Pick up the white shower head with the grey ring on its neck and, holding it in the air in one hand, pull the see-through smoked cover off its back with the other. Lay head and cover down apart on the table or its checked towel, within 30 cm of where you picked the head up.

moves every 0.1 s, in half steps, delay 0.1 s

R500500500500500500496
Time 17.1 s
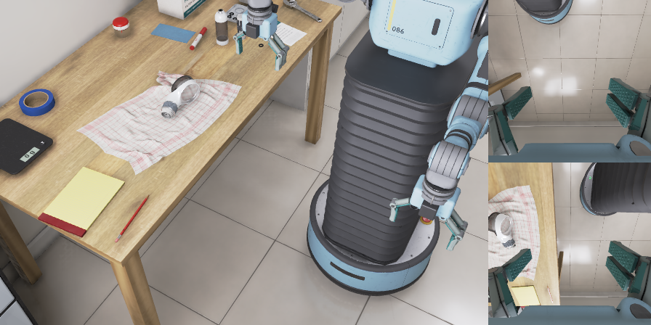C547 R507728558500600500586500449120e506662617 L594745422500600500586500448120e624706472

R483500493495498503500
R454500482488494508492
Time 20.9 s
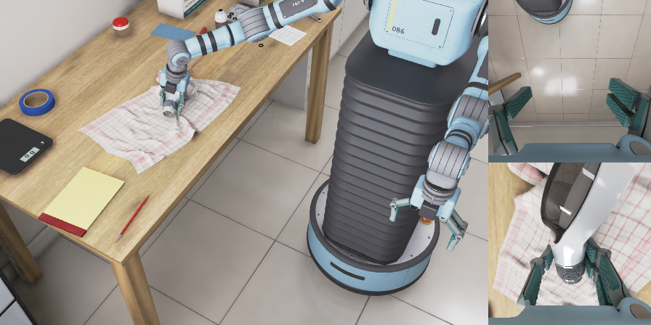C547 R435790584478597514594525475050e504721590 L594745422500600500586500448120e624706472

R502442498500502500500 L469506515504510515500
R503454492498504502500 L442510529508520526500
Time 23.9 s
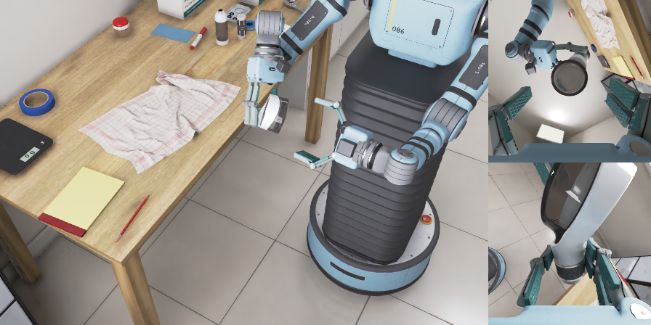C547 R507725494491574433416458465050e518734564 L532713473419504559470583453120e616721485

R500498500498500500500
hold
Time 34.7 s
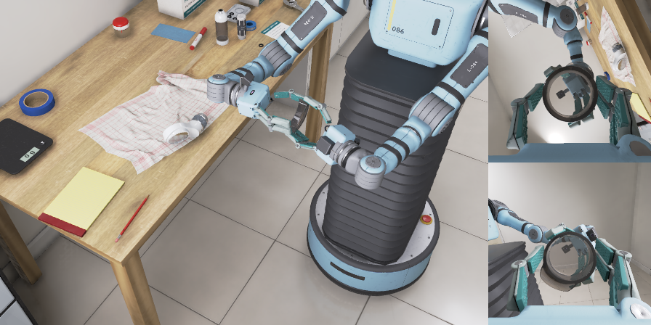C547 R528724497585491448449514415085e519738571 L532727496438498578463589473091e611724493

hold
R500498502 L502500498
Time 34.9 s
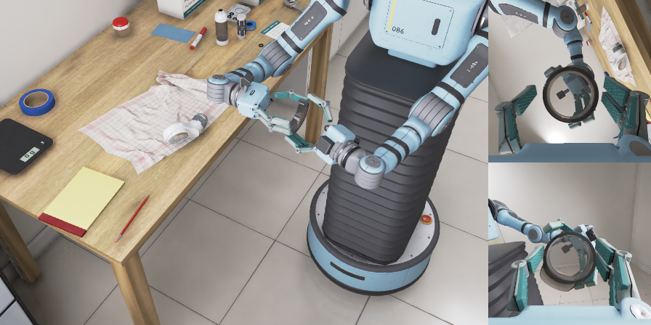C547 R528724497585491448449514415085e519738571 L532727496438498578463589473108e610724493

R491496507 L508500489
R480494513 L518500477
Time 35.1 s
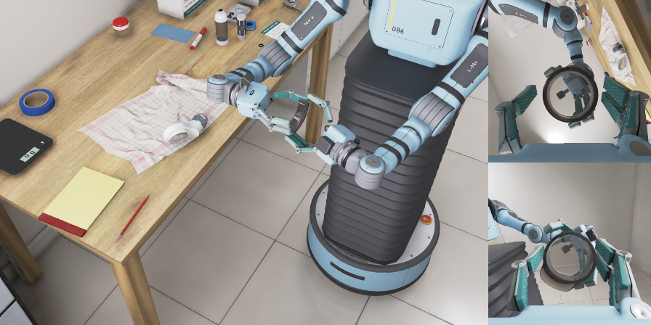C547 R528724497585491448449514415085e519738571 L532727496438498578463589473108e610724493

R466492521500502502500 L531500461
R457496527499502504500 L541502452
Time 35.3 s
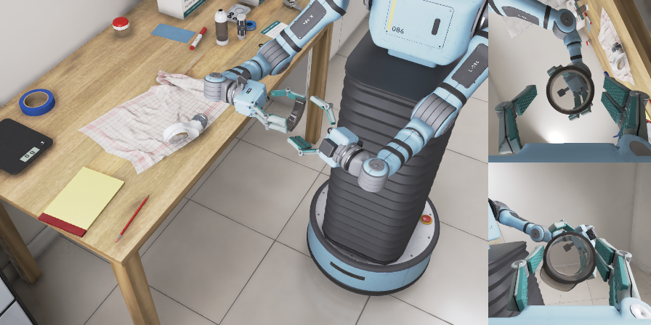C547 R525723499585491447449514415085e518737572 L534727493438498578463589473108e611723491

R454520531500504514500 L533502459
R458550533500508526500 L521500473
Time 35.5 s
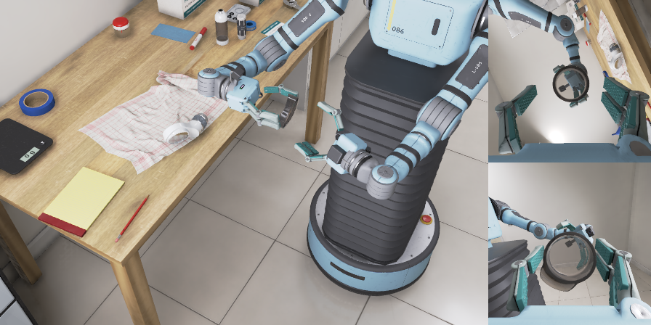C547 R520723502584493446447512416085e515735573 L538727488438498578463589473108e614722488

R461578538500510538500 L510500490
R464594545498508544500
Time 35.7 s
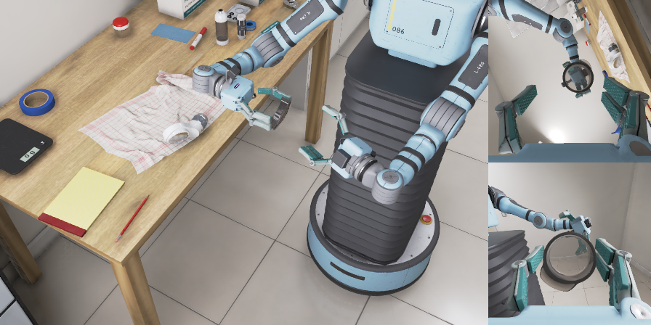C547 R516729505582502443443506418085e513733576 L540727485438498578463589473108e615721486

R465598551500504549500
R464596555502502549500
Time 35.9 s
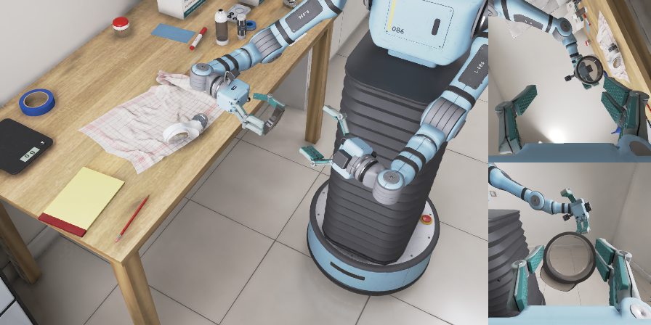C547 R512740510580514441441496419085e513733581 L540727486438498578463589473108e615721485

R465590561504498549500
R464586567506494548500
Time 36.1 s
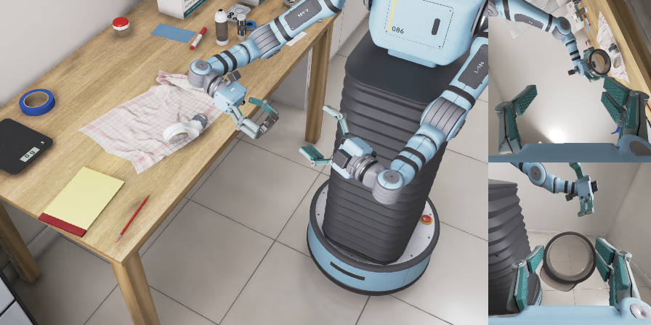C547 R508749516576528441442486420085e512733586 L540727486438498578463589473108e615721485

R463580575508488548500
R462576579508486546500
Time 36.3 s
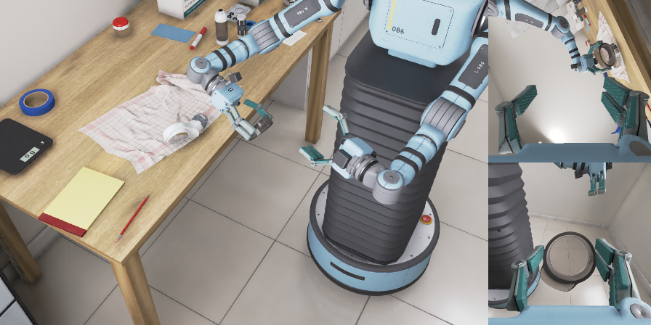C547 R504758523571541443447478418085e512732591 L540727486438498578463589473108e615721485

R463572585508482546500
R462566589511478544500
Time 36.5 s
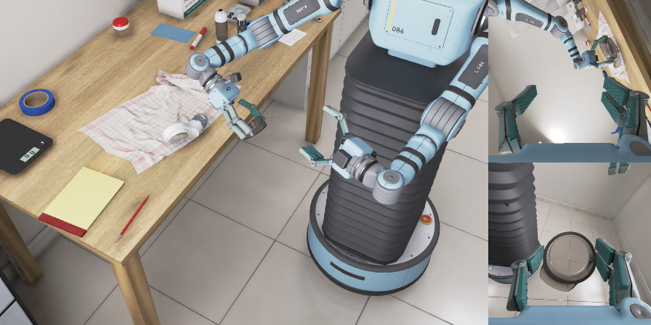C547 R500766531566553448455472415085e511731595 L540727486438498578463589473108e615721485

R462558591511474540500
R461552595514472539500
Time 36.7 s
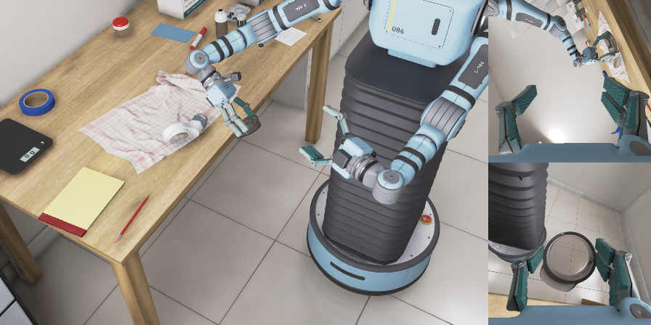C547 R497772540562564454467469411085e511729599 L540727486438498578463589473108e615721485

R460546601514470537500
R462540603516466535500
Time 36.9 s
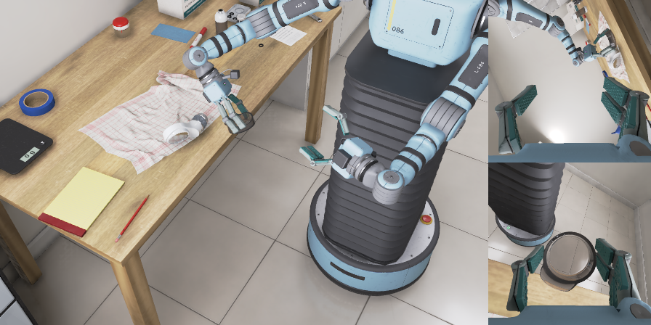C547 R492778550556574463480469407085e510727603 L540727486438498578463589473108e615721485

R462532605517464533500
R462524605517462529500
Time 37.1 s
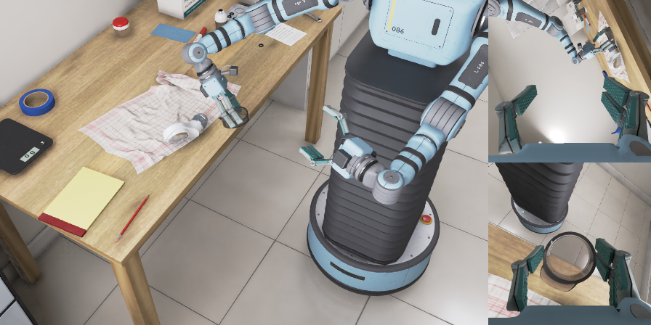C547 R489781561551582473495472404085e510725607 L540727486438498578463589473108e615721485

R459518609520458528500
R459510609522456524500
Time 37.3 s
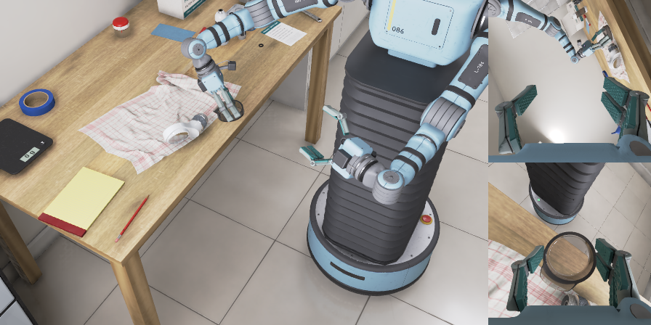C547 R484784572545588485511478403085e509722610 L540727486438498578463589473108e615721485

R459502607523456522500
R460500603523456518500
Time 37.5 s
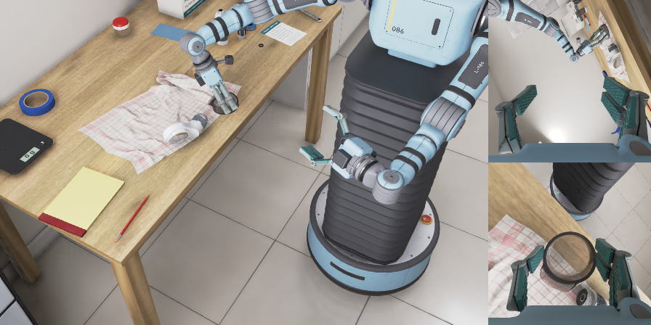C547 R480785583539592498527486405085e509720613 L540727486438498578463589473108e615721485

R470510582520464514500
R481522552513478508500
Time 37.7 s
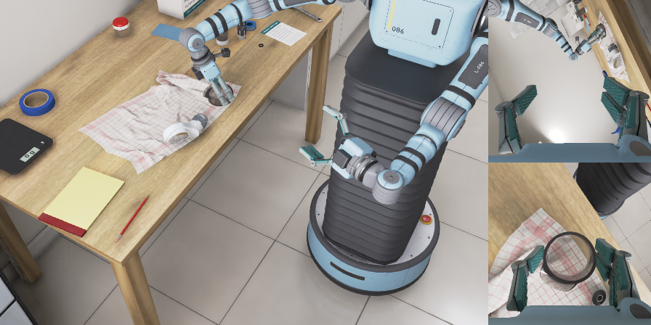C547 R476785593533594510542495409085e508717615 L540727486438498578463589473108e615721485

R490526525507488505500
R497524506
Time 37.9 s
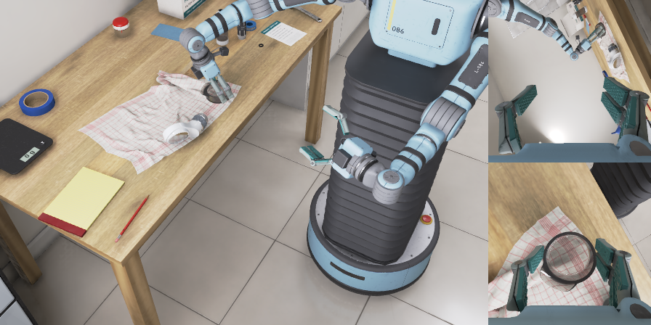C547 R474788598531594515548499412085e509717615 L540727486438498578463589473108e615721485

R500514498
hold
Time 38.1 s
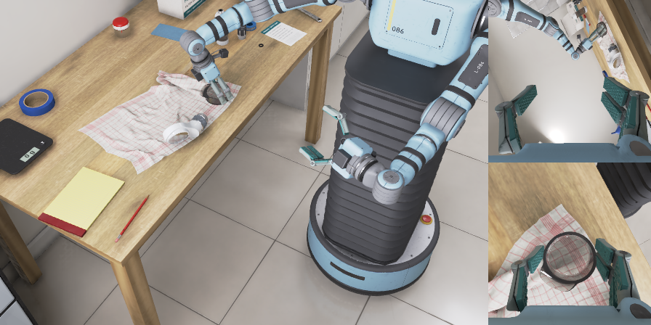C547 R474790598530594517549500413085e509719614 L540727486438498578463589473108e615721485

R500500498
hold
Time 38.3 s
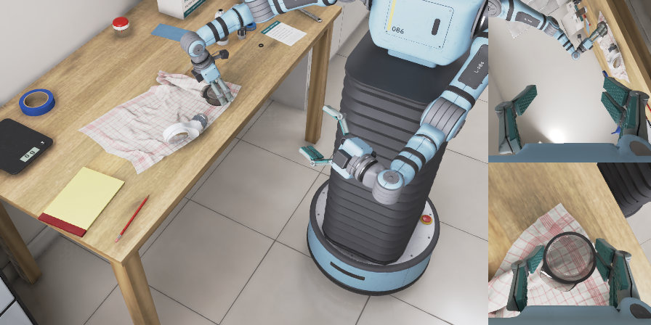C547 R474790598529594517549500413085e509720614 L540727486438498578463589473108e615721485

hold
R500500500
R500504500
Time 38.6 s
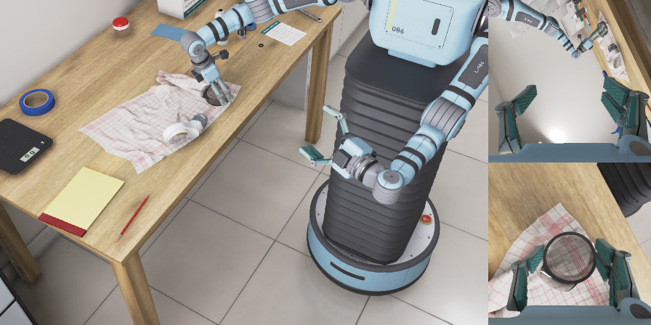C547 R474790598529594516549500413085e509720614 L540727486438498578463589473108e615721485

R500508500
R500512500
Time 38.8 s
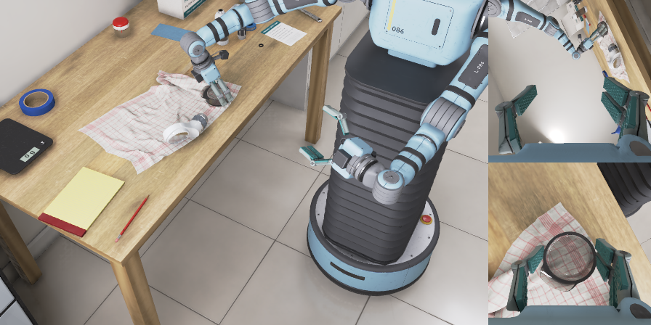C547 R474791598530594516549500413085e509720613 L540727486438498578463589473108e615721485

R502500500
hold
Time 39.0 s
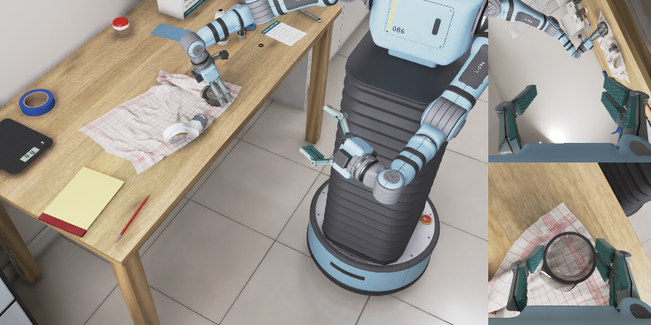C547 R474791598529594517549500413085e509720613 L540727486438498578463589473108e615721485

R500500500
hold
